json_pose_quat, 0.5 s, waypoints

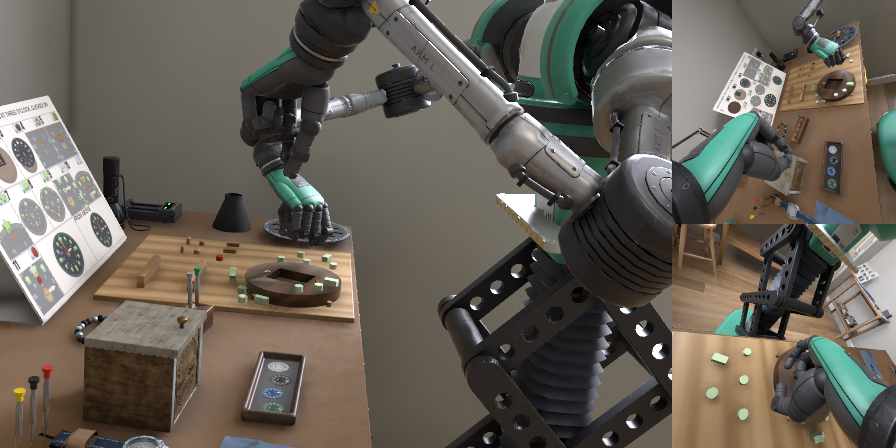R 379 -205 839, 1 0 -100, -81 59 0, 12, tips 18 28 107, 17 66 108, 7 43 74, -10 40 65, -22 40 59. L 402 234 1062, 0 0 -100, -57 82 0, 0, tips 14 -41 123, 18 -52 126, 6 -44 68, -10 -42 60, -21 -40 54. Base. Camera 386 1011 1206, -5 -97 -26, -99 3 10
{"right": {"position": [0.379, -0.205, 0.839], "rotation": [0.004, -0.453, 0.891, 0.001], "gripper": 0.012, "thumb": [0.018, 0.028, 0.107], "index": [0.017, 0.066, 0.108], "middle": [0.007, 0.043, 0.074], "ring": [-0.010, 0.040, 0.065], "little": [-0.022, 0.040, 0.059]}, "left": {"position": [0.402, 0.234, 1.062], "rotation": [0.002, 0.298, -0.955, 0.000], "gripper": 0.000, "thumb": [0.014, -0.041, 0.123], "index": [0.018, -0.052, 0.126], "middle": [0.006, -0.044, 0.068], "ring": [-0.010, -0.042, 0.060], "little": [-0.021, -0.040, 0.054]}, "base": [0.000, 0.000, 0.000]}

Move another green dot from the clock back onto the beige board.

{"right": {"position": [0.380, -0.069, 0.835], "rotation": [0.005, -0.277, 0.961, 0.005], "thumb": [0.018, 0.028, 0.106], "index": [0.017, 0.067, 0.108], "middle": [0.006, 0.044, 0.073], "ring": [-0.010, 0.040, 0.066]}, "left": {"thumb": [0.015, -0.043, 0.122], "index": [0.019, -0.049, 0.125]}}
